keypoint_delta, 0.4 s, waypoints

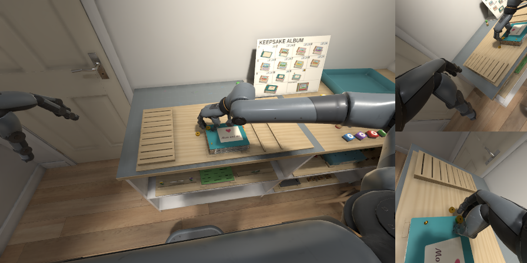R 48 499 416, 1 100 1, -89 0 46, 28, tips 17 24 123, 26 69 125, 6 69 124, -13 40 67. L -336 266 204, -1 100 0, -21 0 -98, 96, tips 17 13 122, 29 -106 123, 6 -107 125, -18 -107 121. Base. Head -8 52. Camera 574, 0 79 62, 100 0 0

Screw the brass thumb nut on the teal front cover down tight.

R500498500509501527489501473t500500500i500500500m500500500r500500501 L499500500t500500500i500500500m500500500r500500500 B500500500
